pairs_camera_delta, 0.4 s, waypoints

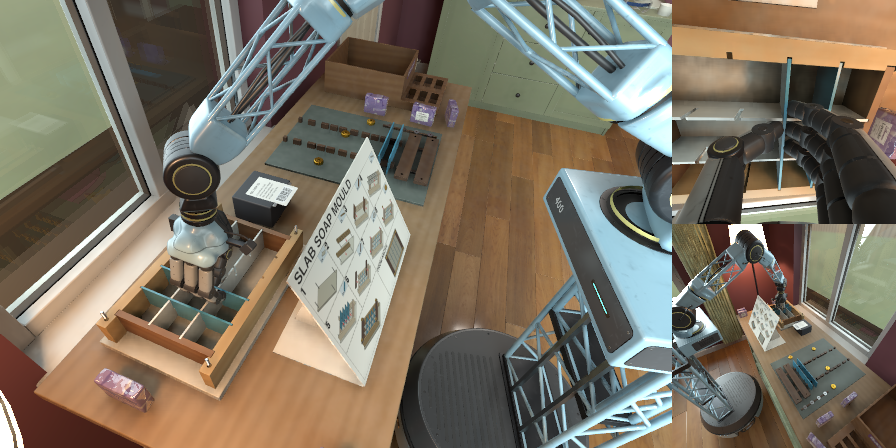R -253 119 757, -11 76 64, -34 58 -74, 0, tips 0 -13 176, 30 11 178, 0 10 178, -30 10 178. Base. Camera 726, 6 -69 -72

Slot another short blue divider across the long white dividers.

position x=+0 y=-1 z=-1 rotation rx=+0.0 ry=-0.1 rz=+0.1 grip=+4 thumb thumb_x=+0 thumb_y=-3 thumb_z=+0 index index_x=+0 index_y=+3 index_z=-1 middle middle_x=+0 middle_y=+3 middle_z=-1 ring ring_x=+0 ring_y=+3 ring_z=-1 | base forward=+0 left=+0 turn_left=+0.0
